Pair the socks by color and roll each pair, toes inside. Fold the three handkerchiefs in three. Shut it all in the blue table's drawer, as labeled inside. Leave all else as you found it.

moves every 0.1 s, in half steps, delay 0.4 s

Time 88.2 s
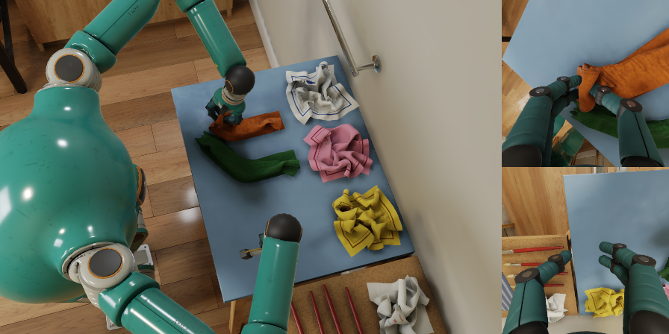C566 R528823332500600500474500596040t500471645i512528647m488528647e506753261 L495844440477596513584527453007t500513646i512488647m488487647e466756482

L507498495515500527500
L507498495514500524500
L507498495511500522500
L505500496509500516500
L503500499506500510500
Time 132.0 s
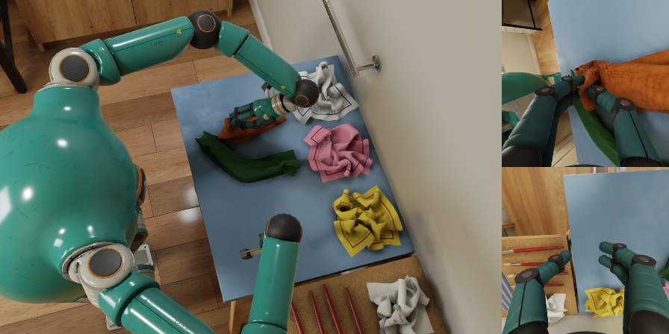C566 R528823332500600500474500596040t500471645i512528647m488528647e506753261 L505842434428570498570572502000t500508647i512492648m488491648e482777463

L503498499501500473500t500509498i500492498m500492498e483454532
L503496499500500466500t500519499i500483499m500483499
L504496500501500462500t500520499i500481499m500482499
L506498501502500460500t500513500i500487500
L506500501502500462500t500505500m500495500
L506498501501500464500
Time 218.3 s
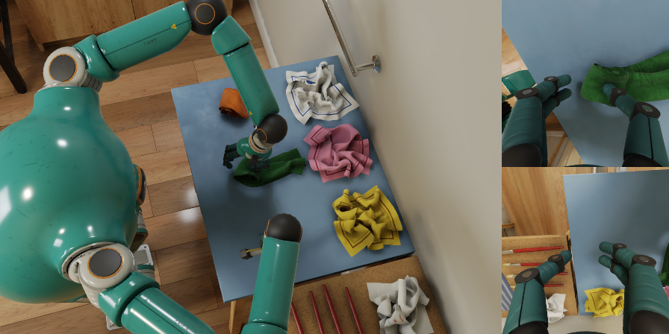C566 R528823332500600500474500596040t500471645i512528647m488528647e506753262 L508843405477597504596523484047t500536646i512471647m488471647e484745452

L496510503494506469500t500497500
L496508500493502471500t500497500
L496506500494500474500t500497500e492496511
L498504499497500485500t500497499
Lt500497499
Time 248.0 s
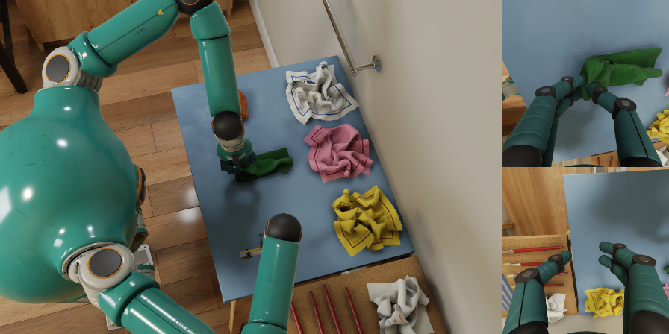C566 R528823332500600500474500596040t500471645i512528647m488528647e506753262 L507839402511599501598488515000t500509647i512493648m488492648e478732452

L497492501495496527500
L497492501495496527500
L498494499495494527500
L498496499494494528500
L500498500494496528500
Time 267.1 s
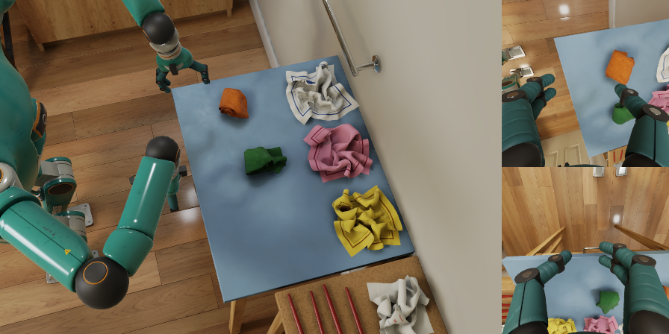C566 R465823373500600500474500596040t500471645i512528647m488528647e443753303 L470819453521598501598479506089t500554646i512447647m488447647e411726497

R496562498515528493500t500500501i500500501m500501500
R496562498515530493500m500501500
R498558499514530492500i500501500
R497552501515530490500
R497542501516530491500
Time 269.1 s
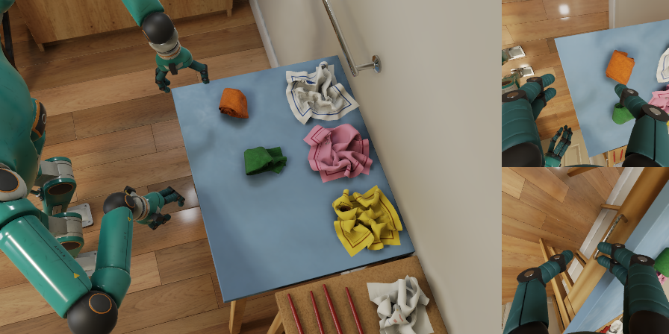C566 R463860376548583529555446564036t500473646i512526646m488526647e436779292 L469819453521598501598479506089t500554646i512447647m488447647e410726497

R494514506516530491500
R494514506516530491500
R496514507516528488500e495554518
R496512507515524485500
R496514507513514480500
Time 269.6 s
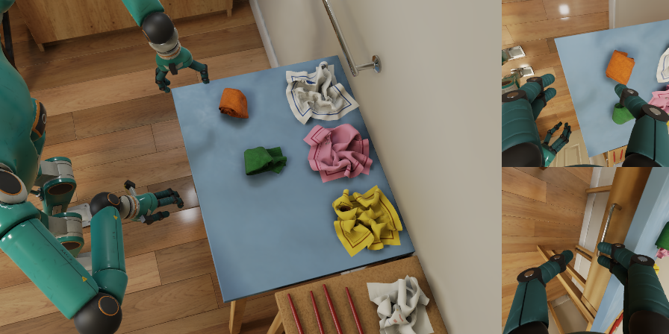C566 R462863378562574525564433538036t500473646i512526646m488526647e435794295 L470819453521598501598479506089t500554646i512447647m488447647e410726497

R499516506511506472500
R501514507509500466500
R501512507509500466500
R501512510509500466500e479544514
R503512511509500466500e483542518
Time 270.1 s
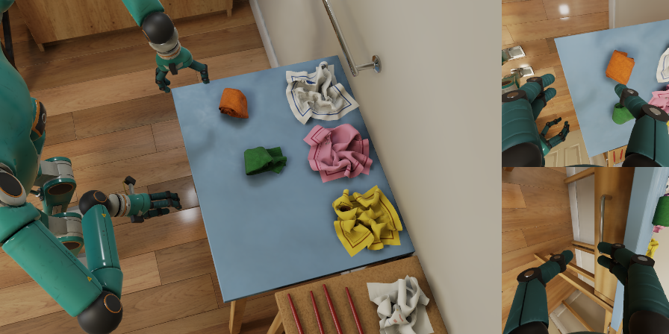C566 R461866380577560521558420515036t500473646i512526646m488526647e431809299 L470819453521598501598479506089t500554646i512447647m488447647e411726497

R508510511510500465500e482540520
R508510511509500466500e481540522
R506508510507500470500e486534522
R505508507507500474500
R504506505506500481500
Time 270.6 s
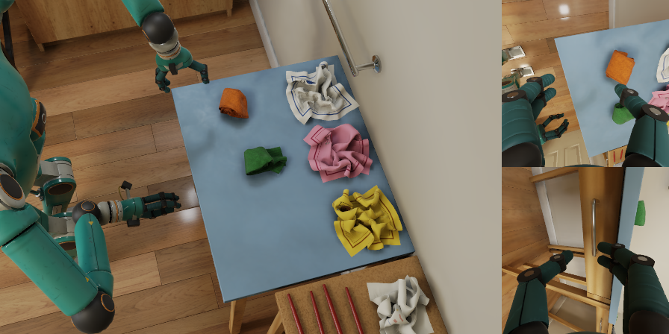C566 R462869382592531525530405508036t500473646i512526646m488526647e425821303 L470819453521598501598479506089t500554646i512447647m488447647e410726497

R503504504504500489500
R501500503
R499500502501500498500
R500500500
hold
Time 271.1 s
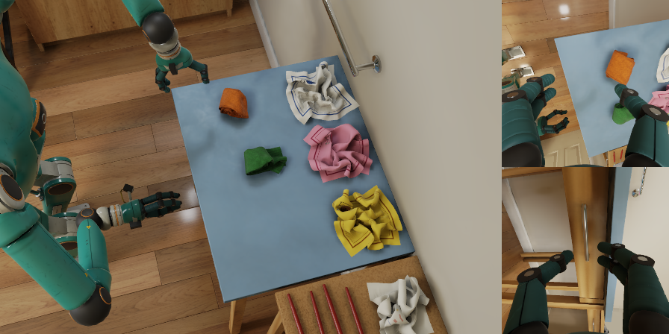C566 R463871384596508526507400502036t500473646i512526646m488526647e422827307 L470819453521598501598479506089t500554646i512447647m488447647e410726497

hold
hold
hold
R503500499
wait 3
R507500504t500505500i500496500m500495500
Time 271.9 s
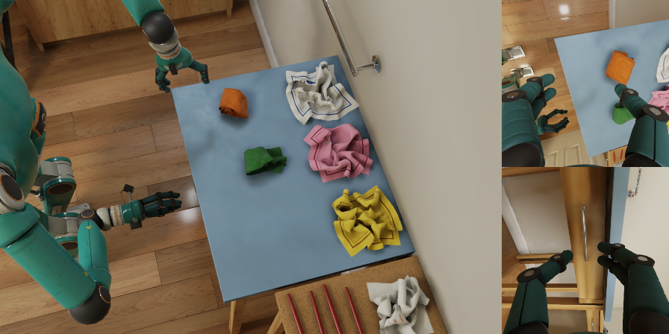C566 R463871384596505527505400501036t500473646i512526646m488526647e422828307 L470819453521598501598479506089t500554646i512447647m488447647e410726497

R517500507499500497500
R531500510500500496500t500501500i500499500m500499500
R541500513502500496500t500506498i500496499m500496499
R544500515503500495500t500501500i500498500m500499500e520498518
R545500513t500505499i500497500m500496500e521498520
R543500512499500497500t500508498i500495499m500494499e518496517
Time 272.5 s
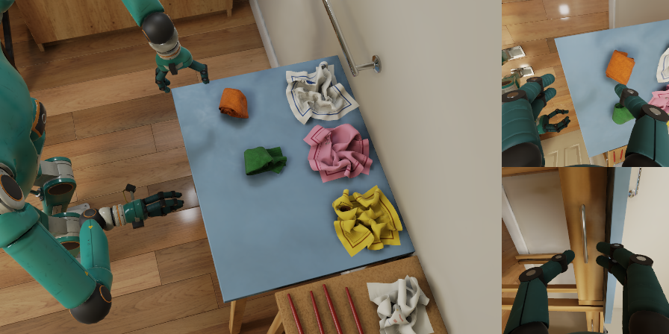C566 R466871385596504527504400501029t500477646i512523646m488522647e423828309 L469819453521598501598479506089t500554646i512447647m488447647e410726497

R537500511t500498500i500500501m500501500e513496514
R525502509500500500500e509498509
R518498505t500494502m500503501
R508500502t500498501
R504498500i500501500
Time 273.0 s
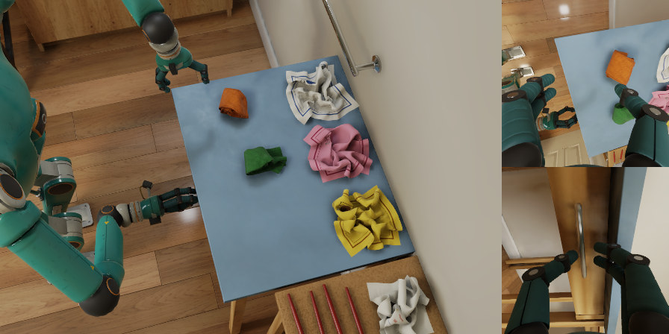C566 R477870388596500526500400500020t500482644i512519646m488519646e427827312 L470819453521598501598479506089t500554646i512447647m488447647e410726497

hold
Ri500502500m500502500
Rt500505500i500496500m500497500
Rm500496500
Rt500506500i500496500m500496500
Rt500506500i500495500m500496500
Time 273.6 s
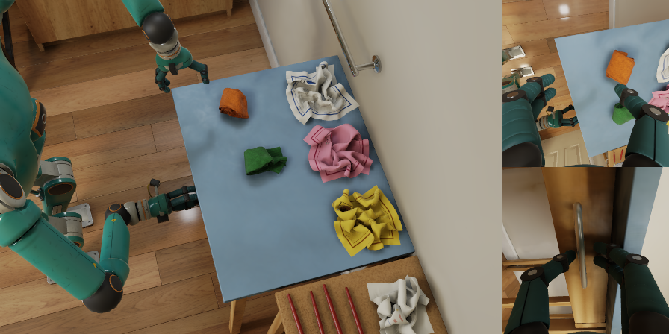C566 R481871390596500527500400500025t500477646i512519646m488519646e428827314 L469819453521598501598479506089t500554646i512447647m488447647e410726497

Rt500506500i500495500m500496500
Rt500506500i500495500m500496500
Rt500500499i500495500m500496500
Rt500499499i500495500m500495500
Ri500495500m500495500
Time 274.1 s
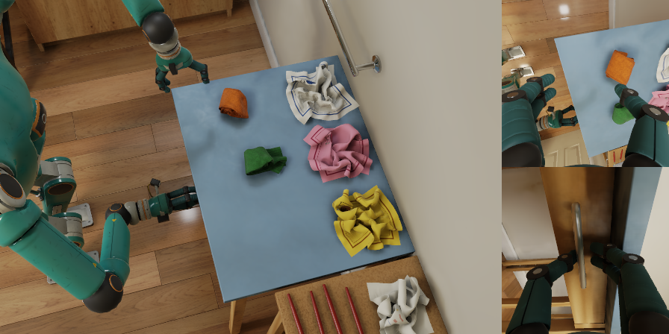C566 R481870390596500526500400500011t500486646i512513647m488514646e428827314 L470819453521598501598479506089t500554646i512447647m488447647e410726497

Ri500495500m500495500
Rm500495500
Rt500505498i500497498m500498498
Rt500513495i500493496m500494496
Rt500519491i500488493m500489494
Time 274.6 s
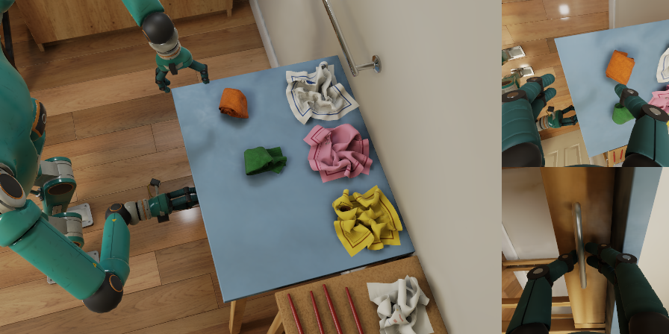C566 R481870390596500526500400500005t500485645i512507647m488508647e428827314 L470819453521598501598479506089t500554646i512447647m488447647e410726497

Rt500519491i500489494m500489495
Rt500518491i500490495m500491496
hold
Rm500492496
Ri500491495
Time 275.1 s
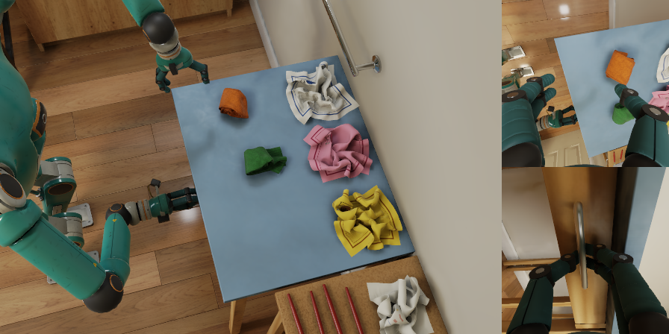C566 R482871390596500526500400500000t500491644i512500643m488500643e428827314 L470819453521598501598479506089t500554646i512447647m488447647e410726497

hold
R491496500
R488498498
R482498495
R478498495
R472498494
R468498492
R464498491
R460498490
R455498487
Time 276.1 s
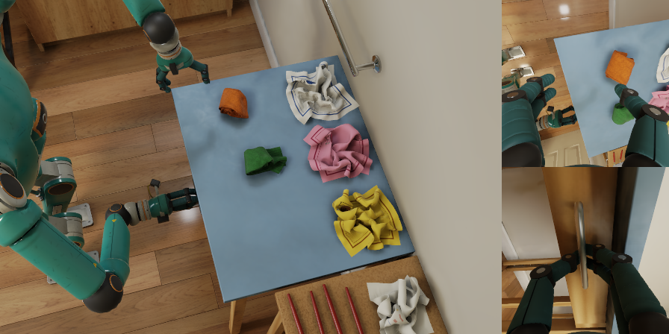C566 R481871389596500526500400500000t500491644i512499644m488500644e428828313 L470819453521598501598479506089t500554646i512447647m488447647e410726497

R450498487e488502489
R447498485
R444498485
R439498482
R437498482
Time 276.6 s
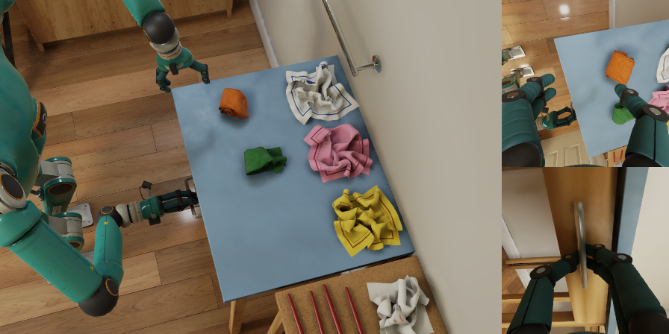C566 R474871387596500526500400500000t500491644i512499644m488500644e425828311 L470819453521598501598479506089t500554646i512447647m488447647e410726497

R437498482e478508486
R437498482e479506488
R437498482e475508487
R437498482e473508487
R435498481e471510486
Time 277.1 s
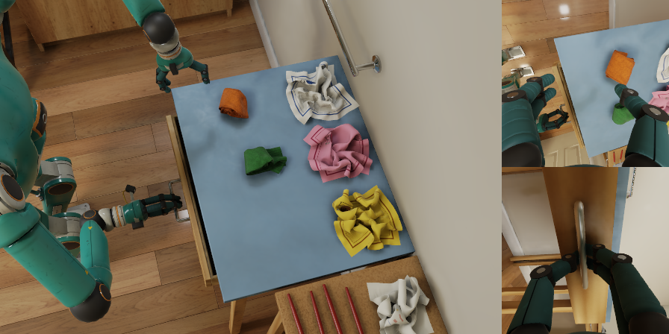C566 R462871384596500526500400500000t500491644i512499644m488500644e420830308 L470819453521598501598479506089t500554646i512447647m488447647e410726497

R435498481e471508486
R437498482
R442498482e461510483
R443498483e452510479
R445498484e456508480
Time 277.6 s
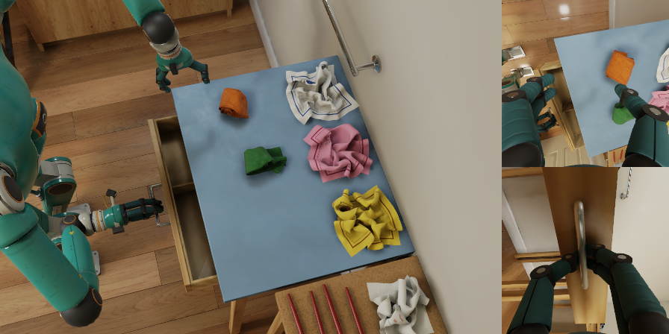C566 R448871381596500527500400500000t500491644i512499644m488500644e414832306 L470819453521598501598479506089t500554646i512447647m488447647e410726497

R451498485e468506487
R458498486t500518491i500490495m500491495
R464498487
R469498490e474502490
R477498492
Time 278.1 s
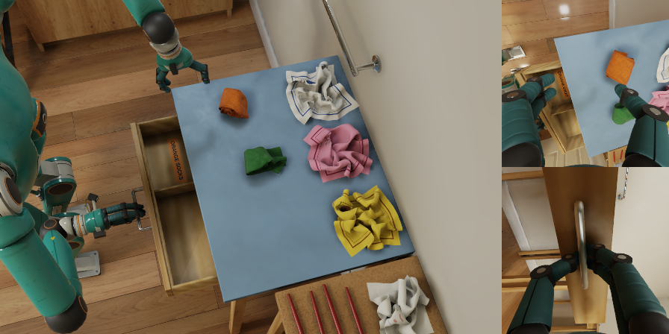C566 R437871378596500527500400500000t500491644i512499644m488500644e405834302 L470819453521598501598479506089t500554646i512447647m488447647e410726497

hold
hold
hold
R479496493501500503500
R472496489500500504500
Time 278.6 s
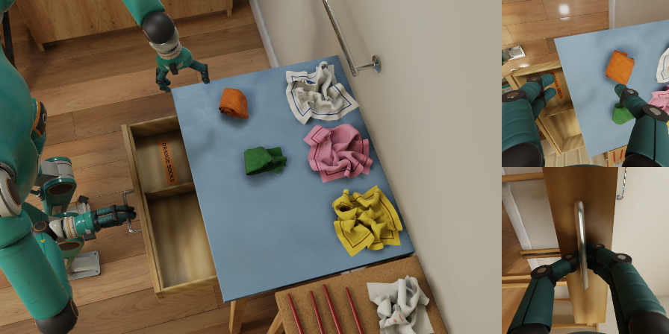C566 R432871376596500527499400500000t500491644i512499644m488500644e402835301 L470819453521598501598479506089t500554646i512447647m488447647e410726497

R464496487498500508500
R459496487497500510500
R456496485497500510500
R451496485497500510500
R450496484497500510500e465498481
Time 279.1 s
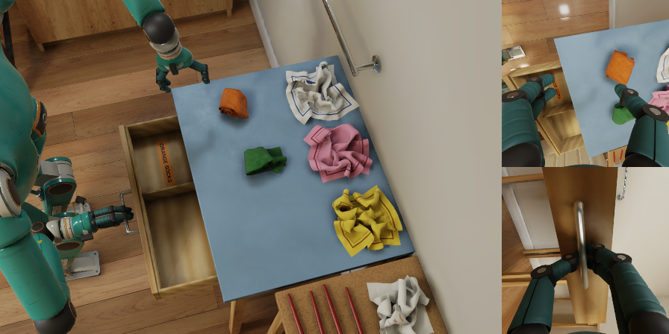C566 R430871376596501527501400500000t500491645i512499644m488500644e401835300 L470819453521598501598479506089t500554646i512447647m488447647e411726497

R450496484497500510500e455494478
R454496484497500510500e460494481
R456494485497500510500
R458496486498500508500
R458496486499500506500
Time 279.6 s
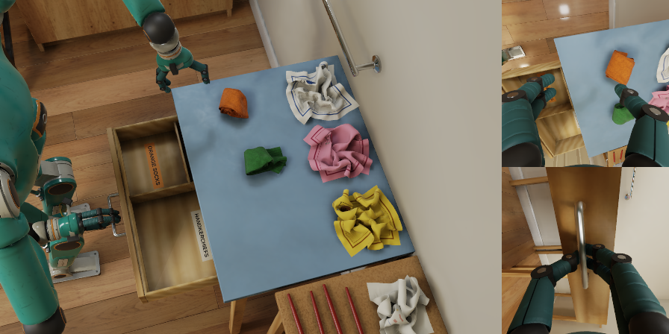C566 R421871373596510527510401503000t500491645i512499644m488500644e396834297 L470819453521598501598479506089t500554646i512447647m488447647e410726497

R462496486
R467496489
R477496492
hold
hold
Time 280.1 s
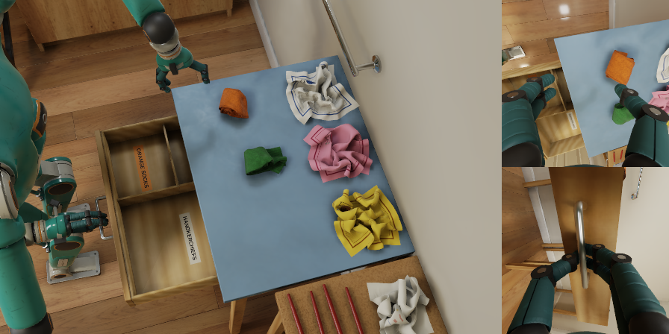C566 R412871371595517526516401504000t500491645i512499644m488500644e388833294 L470819453521598501598479506089t500554646i512447647m488447647e410726497

R480496491
R474496490
R469496490
R466496488
R464496487
R462496486
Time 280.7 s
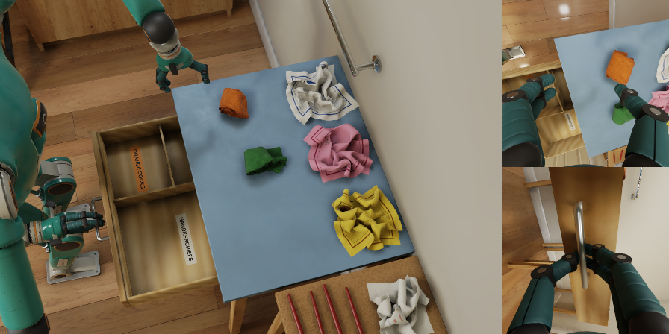C566 R411871371595517526516401504000t500491645i512499644m488500644e387833294 L470819453521598501598479506089t500554646i512447647m488447647e410726497

R462496486e465492490
R462496486e459490487
R462496486
R464496487
R466496488
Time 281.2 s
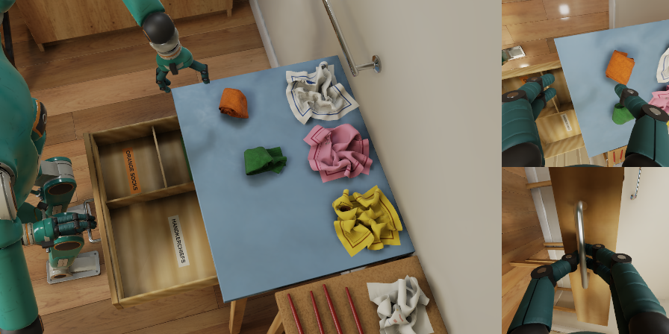C566 R405871369595517526516401504000t500491645i512499644m488500644e381833293 L470819453521598501598479506089t500554646i512447647m488447647e410726497

R468496487
R475496491
hold
R486496492
hold
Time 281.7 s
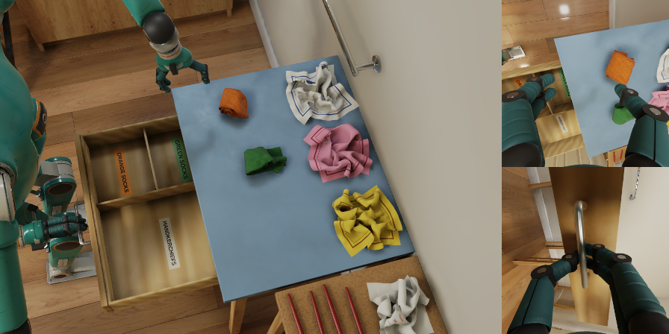C566 R399871367595517526516401504000t500491645i512499644m488500644e376832292 L470819453521598501598479506089t500554646i512447647m488447647e410726497

R488496493t500514493i500492496m500493497
R491496495t500505498i500497499m500498499
R496498495t500499500i500501500m500501500
Rt500498500i500502500m500502500
Rt500497500i500503500m500503500
Rt500497499i500504499m500504499
Rt500488500i500518501m500517501
Rt500484499i500522500m500523501
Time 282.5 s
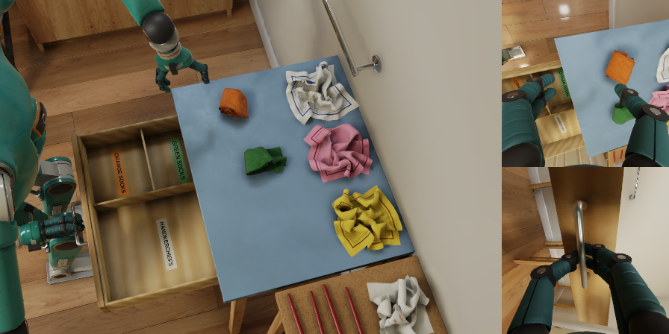C566 R398871367595517526516401504000t500489645i512500645m488501644e376832291 L470819453521598501598479506089t500554646i512447647m488447647e410726497

R497500501t500491500i500518501m500517502
R482498495t500499500i500508501m500507501
R467496489e470492493
R460492481501500498500e458484486
R465482476503498495500
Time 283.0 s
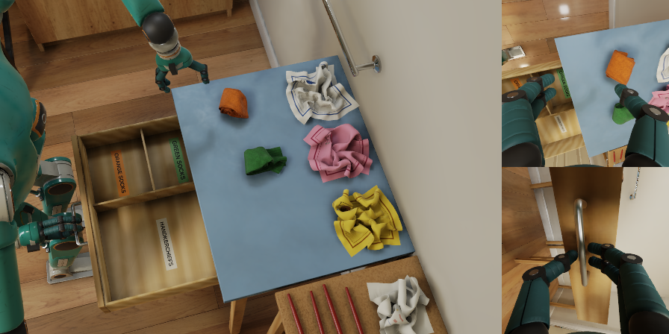C566 R397871366595517526517401505022t500477645i512515645m488516645e376832291 L469819453521598501598479506089t500554646i512447647m488447647e410726497

R482460467503496490500
R504440459504494489500
R519424449505494487500e522432448
R527418442503494486500e522416444
R530428441503494486500
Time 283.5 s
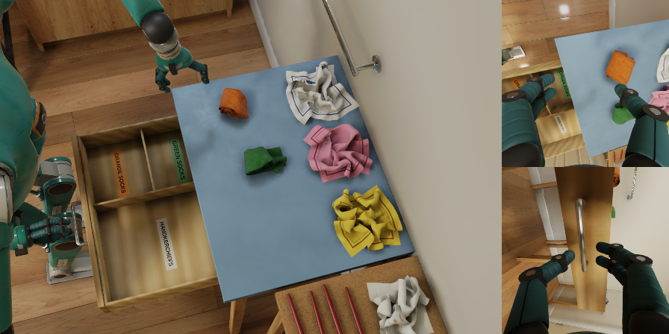C566 R389868362595515528514401504030t500476645i512523646m488523646e369827287 L469819453521598501598479506089t500554646i512447647m488447647e410726497

R534442446505494487500
R547458453504492493500
R562472461502492496500
R582480472499492497500
R595482481500490500500
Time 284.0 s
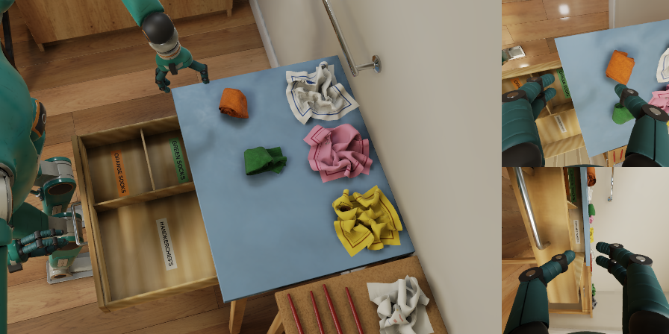C566 R394849349594504534504400501030t500476645i512523646m488523646e375811276 L469819453521598501598479506089t500554646i512447647m488447647e411726497

R596482491500490500500
R589484501500492500500
R554492502
R518498501
hold
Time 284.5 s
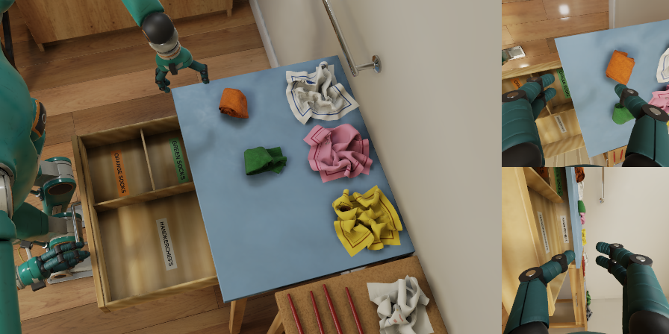C566 R412841340591500542500400500030t500476645i512523646m488523646e392791271 L469819453521598501598479506089t500554646i512447647m488447647e410726497

hold
hold
hold
hold
R498500499
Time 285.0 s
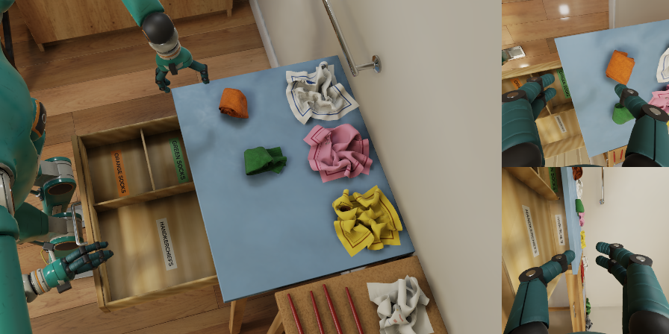C566 R425839340589500545500400500030t500476645i512523646m488523646e399783271 L469819453521598501598479506089t500554646i512447647m488447647e410726497

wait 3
R533494511498498504500t500491500i500509500m500509500 L504502500t500508500i500492500m500492500
R564488521496496507500t500482500i500517500m500518500 L507502499500502500500t500509500i500491500m500491500
R580486528495494509500t500476500i500524500m500524500 L512504502501504503500
R581488531494496511500t500474500i500527500m500527500 L515506501501506503500
R582488533494496511500t500473500i500525500m500525500 L518508501499506502500
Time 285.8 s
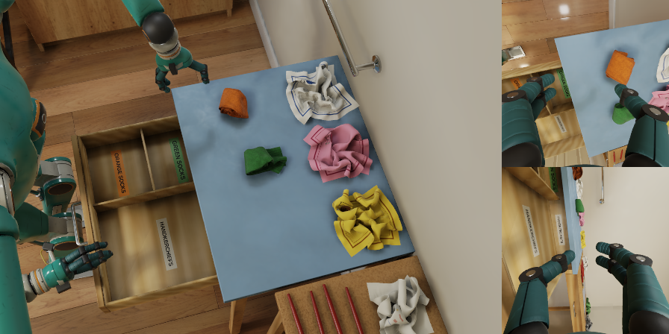C566 R425839340589501545501400500031t500476645i512524646m488523646e400782272 L470819453521598501598479506090t500554646i512447647m488447647e411726497

R581488535494496511500t500473500i500523501m500523501 L520506502499504502500
R579488539494496511500 L520508502501506503500
R573488538494496511500t500492499i500511499m500511499 L518506501501506503500
R551488528495498509500t500497499 L513504501
R529492518496500507500 L508502502500502500500
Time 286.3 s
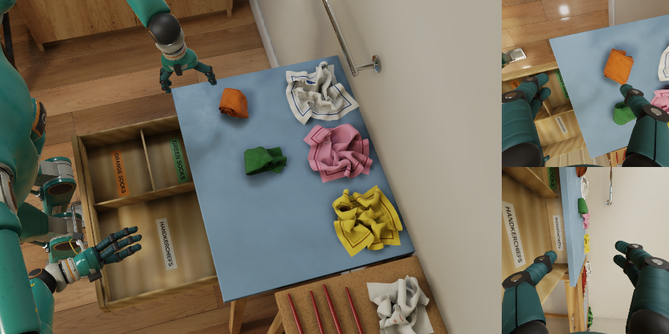C566 R445836347587509548508400504095t500443646i512555647m488555647e407773274 L473820453519598501598481502106t500562646i512439647m488439647e413729496

R520496513496500507500t500499500 L504502500500502500500
R518496512496500507500e492498498 L504502500
R518494512496500507500e481504492 L506502501500502500500
R517494511496500507500e481510489 L506502501e499500497
R518492512497500505500e482512490 L504502500499502502500e504506497
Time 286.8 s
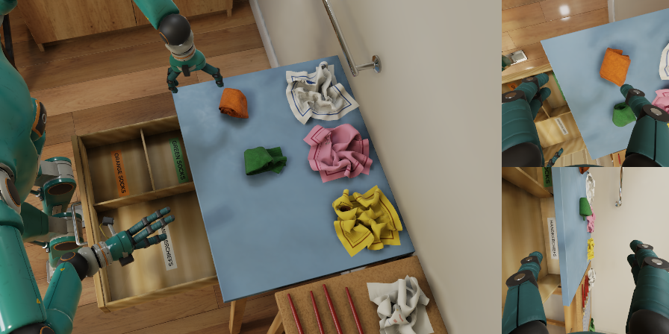C566 R462833356585519549517402509126t500424645i512573647m488573647e412767276 L477822453518598500598482498107t500563646i512439647m488439647e415732495

R518494517496500507500e479524488 L504504500501502503500e505510498
R524488522493500508500e467544484 L509498500
R525488521494502511500e453568481 L507506499500502500500
R527484522494502511500e457582488 L507504499500502500500
R526484523495500509500e481570501 L507502499499502502500
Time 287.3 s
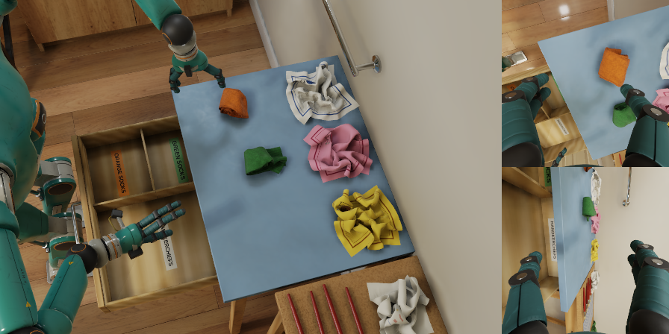C566 R466833359584526548523403513126t500425646i512573647m488573646e408769274 L478823453517599500599483497107t500563646i512439647m488439647e416733495

R533482532493500512500e523542512 L511500501499504502500
R542482539490502518500e565514527 L514506503501504503500
R548480545486502522500e586506538 L515508501501504503500
R550480546485502524500e587516545 L518506501501504503500
R549484547486502526500e586532556 L518506501502506501500
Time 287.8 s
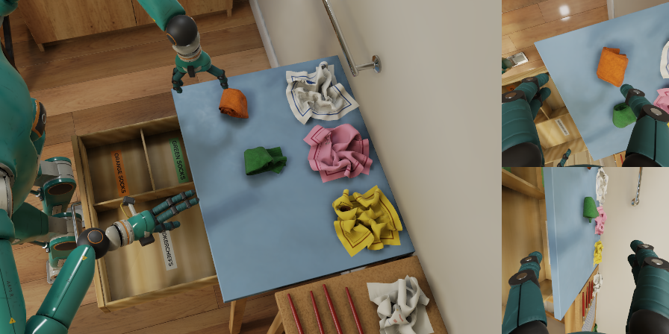C566 R474829365581538545533407518126t500425646i512573647m488573646e402787273 L481823453516599499599484494107t500563646i512439647m488439647e417735494

R548486549486502526500e587532566 L518508501499506502500
R548488549485504528500 L520506502499506502500
R547490547486506529500 L520508502501506503500
R547490544487506527500 L518508501501506503500
R545490543487506527500 L520506502
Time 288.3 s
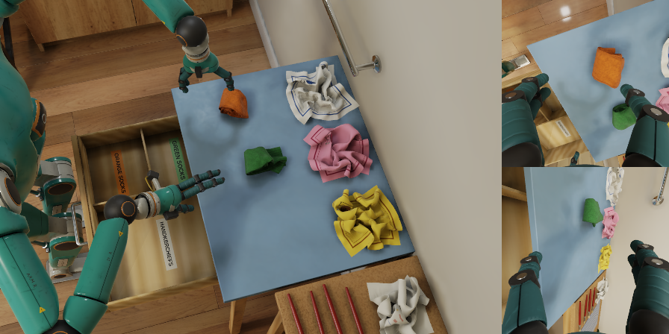C566 R488825377572559537553419527126t500425646i512573647m488573646e425793286 L485824453514599499598486489107t500563646i512439647m488439647e420740492

R545490543487506527500 L520506502499504502500
R545492543486506529500 L520508502501506503500
R546494541486506529500 L520506502501506503500
R546498541487506527500 L520506502501506503500
R546502541487508527500 L520508502501506503500
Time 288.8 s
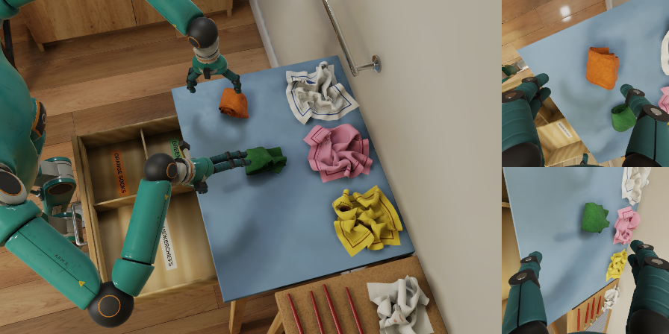C566 R500823388554580525573440532126t500425646i512573647m488573646e445794308 L490826454511599499598488485107t500563646i512439647m488439647e423745489

R545512543487508527500 L518508501501506503500
R548520542490506526500 L518508501499506502500
R543526537491506525500 L518506501
R537526532491506520500 L515506501500504500500
R529520523494506515500 L511504501502504501500
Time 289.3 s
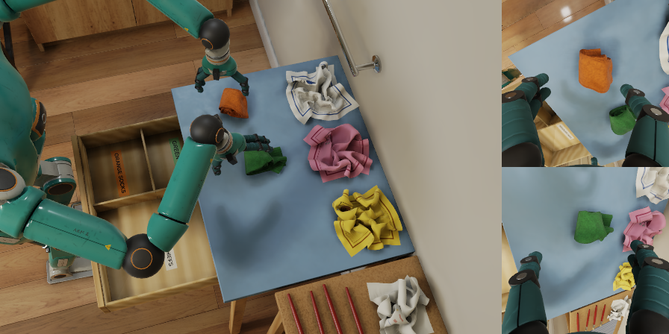C566 R510823398533593513587464533126t500425646i512574647m488573646e456790329 L495828454509600499597491479107t500563646i512439647m488439647e425750486

R520514513495504509500 L506502501
R511508506498502504500 L504500497
hold
R500500500 L502500501
hold
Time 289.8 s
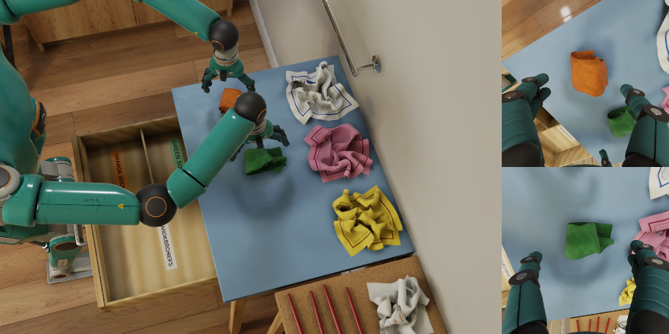C566 R520829408512599504594487530126t500425646i512574647m488573646e460785354 L500829454507600498597493475107t500563646i512439647m488439647e428755481

hold
R503504499499500502500 L500504500499500502500
R504510500 L502510501
R505518503498500504500 L503520499501500503500
R505526503498500508500 L504526500502500505500
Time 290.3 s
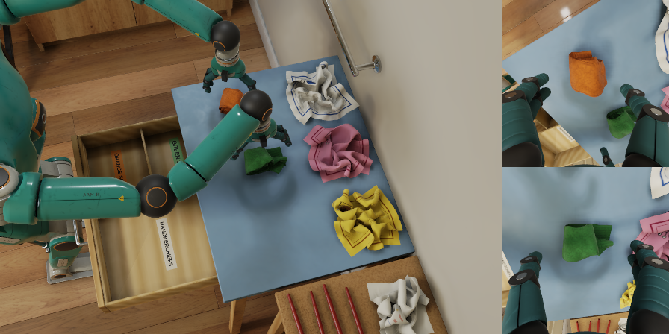C566 R521830409510599503595489530126t500425646i512574647m488573646e460784357 L500829454507600498597493475107t500563646i512439647m488439647e428755481

R506530501498500508500 L505530498502500505500
R506532501498500508500 L504532500502500505500
R506530501496500507500 L503534499502500505500
R505530503497500505500 L503534499502500505500
R504532502498500504500 L502532501
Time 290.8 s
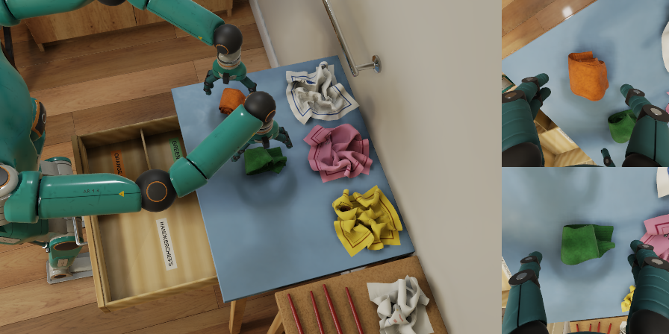C566 R522834409506600502595493530126t500425646i512574647m488573646e460784361 L501833454505600499597495475107t500563646i512439647m488439647e429759478

R502532501 L500532500
R500526500 L500528500
R500524500 L500524500
R501518498 L500518500
R500512500499500502500 L500514500
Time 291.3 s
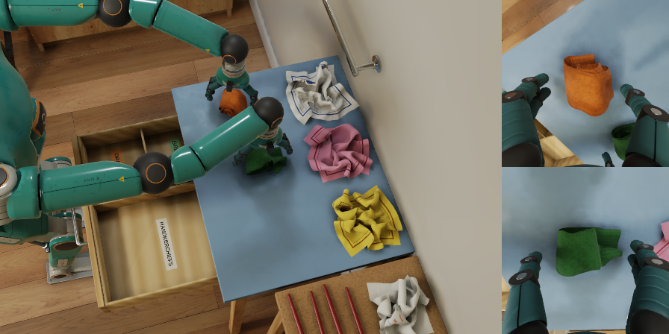C566 R523843409500600500595500530126t500425646i512574647m488573646e458783371 L502842454500600500597500475107t500563646i512439647m488439647e430769471

R500506500
hold
hold
hold
hold
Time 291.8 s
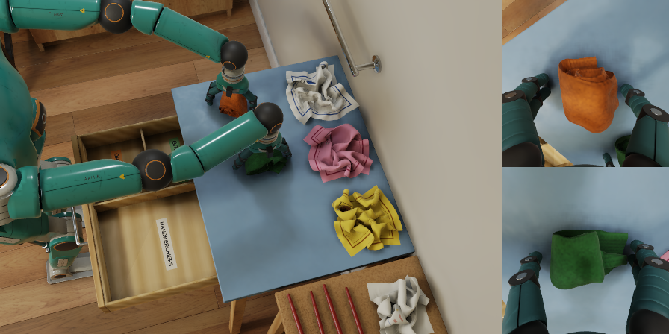C566 R523849409499600500595501530126t500425646i512574647m488573646e457784375 L502848454500600500597500475107t500563646i512438647m488438647e430773470

R502500501
Lt500501500
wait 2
Rt500508500i500492500m500492500 Lt500492500i500507500m500507500
Rt500512500i500488500m500488500 Lt500488500i500511500m500512500
Rt500511500i500489500m500488500 L502504501t500489500i500512500m500512500
